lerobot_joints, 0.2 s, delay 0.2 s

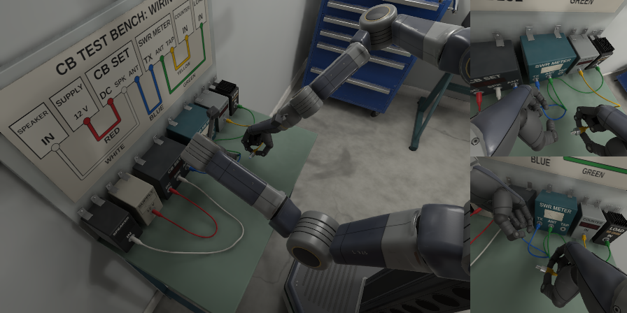R joints 32 75 -113 91 38 -43 103, 521 -31 916, -6 43 -90, 98 -13 -12, 1, tips 18 34 106, 19 57 108, 7 45 63, -10 43 56, -22 42 51. L joints 0 44 -7 59 34 -86 25, 578 35 950, -43 -58 -69, -88 8 47, 11, tips 17 -28 106, 18 -66 108, 6 -44 74, -10 -40 66, -22 -39 60. Torso joints 670. Base. Camera 326 457 1602, 29 -53 -80, -88 -47 -1
{"right_j1.pos": 32.3, "right_j2.pos": 74.7, "right_j3.pos": -113.2, "right_j4.pos": 91.4, "right_j5.pos": 37.8, "right_j6.pos": -43.1, "right_j7.pos": 103.5, "right_grip.pos": 1, "right_thumb_x.pos": 17.9, "right_thumb_y.pos": 34.4, "right_thumb_z.pos": 106.0, "right_index_x.pos": 19.1, "right_index_y.pos": 56.9, "right_index_z.pos": 107.8, "right_middle_x.pos": 6.6, "right_middle_y.pos": 44.7, "right_middle_z.pos": 62.8, "right_ring_x.pos": -10.0, "right_ring_y.pos": 43.2, "right_ring_z.pos": 56.2, "right_little_x.pos": -21.8, "right_little_y.pos": 41.8, "right_little_z.pos": 51.0, "left_j1.pos": -0.3, "left_j2.pos": 43.6, "left_j3.pos": -7.1, "left_j4.pos": 58.6, "left_j5.pos": 34.2, "left_j6.pos": -86.0, "left_j7.pos": 24.6, "left_grip.pos": 12, "left_thumb_x.pos": 17.1, "left_thumb_y.pos": -28.3, "left_thumb_z.pos": 106.4, "left_index_x.pos": 17.6, "left_index_y.pos": -65.7, "left_index_z.pos": 108.2, "left_middle_x.pos": 6.3, "left_middle_y.pos": -43.7, "left_middle_z.pos": 74.1, "left_ring_x.pos": -10.0, "left_ring_y.pos": -39.8, "left_ring_z.pos": 65.9, "left_little_x.pos": -21.7, "left_little_y.pos": -38.8, "left_little_z.pos": 59.7, "t1.pos": 669.7, "forward.pos": 0.0, "left.pos": 0.0, "turn_left.pos": 0.0}

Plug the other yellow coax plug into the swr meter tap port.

{"right_j1.pos": 27.9, "right_j2.pos": 74.2, "right_j3.pos": -108.3, "right_j4.pos": 88.4, "right_j5.pos": 41.6, "right_j6.pos": -55.9, "right_j7.pos": 114.6, "right_grip.pos": 0, "right_thumb_x.pos": 19.8, "right_thumb_y.pos": 51.4, "right_thumb_z.pos": 96.1, "right_index_x.pos": 21.8, "right_index_y.pos": 40.8, "right_index_z.pos": 96.8, "right_middle_x.pos": 6.6, "right_middle_y.pos": 44.8, "right_middle_z.pos": 62.8, "right_ring_x.pos": -10.4, "right_ring_y.pos": 43.2, "right_ring_z.pos": 56.2, "right_little_x.pos": -21.2, "right_little_y.pos": 41.1, "right_little_z.pos": 51.2, "left_j1.pos": -0.3, "left_j2.pos": 43.6, "left_j3.pos": -7.1, "left_j4.pos": 58.7, "left_j5.pos": 34.2, "left_j6.pos": -86.0, "left_j7.pos": 24.6, "left_grip.pos": 12, "left_thumb_x.pos": 17.1, "left_thumb_y.pos": -28.3, "left_thumb_z.pos": 106.4, "left_index_x.pos": 17.6, "left_index_y.pos": -65.7, "left_index_z.pos": 108.1, "left_middle_x.pos": 6.3, "left_middle_y.pos": -43.7, "left_middle_z.pos": 74.0, "left_ring_x.pos": -10.0, "left_ring_y.pos": -39.8, "left_ring_z.pos": 65.5, "left_little_x.pos": -21.4, "left_little_y.pos": -38.9, "left_little_z.pos": 59.9, "t1.pos": 669.6, "forward.pos": 0.0, "left.pos": 0.0, "turn_left.pos": 0.0}
